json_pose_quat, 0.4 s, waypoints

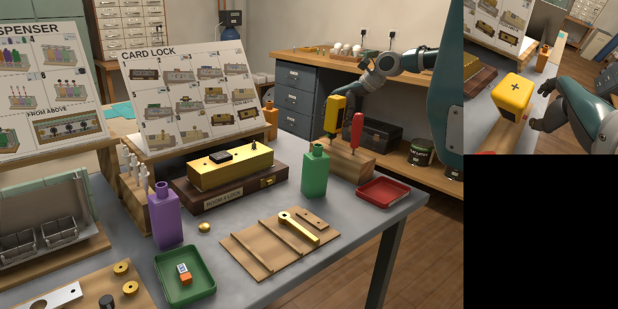R 598 -295 935, -5 35 -94, 99 11 -1, 58, tips 15 10 124, 24 83 125, 6 84 125, -10 41 65, -21 39 59. Camera -84 472 1288, 78 -44 -44, -50 -87 -1
{"arm": {"position": [0.598, -0.295, 0.935], "rotation": [0.136, -0.659, -0.731, -0.114], "gripper": 0.058, "thumb": [0.015, 0.010, 0.124], "index": [0.024, 0.083, 0.125], "middle": [0.006, 0.084, 0.125], "ring": [-0.010, 0.041, 0.065], "little": [-0.021, 0.039, 0.059]}}

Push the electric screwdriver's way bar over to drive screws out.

{"arm": {"position": [0.597, -0.295, 0.913], "rotation": [0.134, -0.670, -0.720, -0.119], "gripper": 0.059}}
